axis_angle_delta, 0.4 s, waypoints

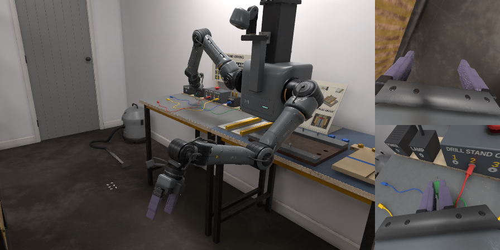R -57 -814 96, -52 -62 -58, -67 72 -17, 12. L 740 294 -17, 41 8 -91, -78 -49 -40, 94. Base. Camera 1016 976 527, -45 -83 -32, -88 48 0

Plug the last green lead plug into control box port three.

right position: -4.1 6.2 -1.7; rotation: -0.10 -0.15 -0.98 26.0; gripper: 0.0
left position: 0.0 0.0 0.0
base: 0.0 0.0 0.0
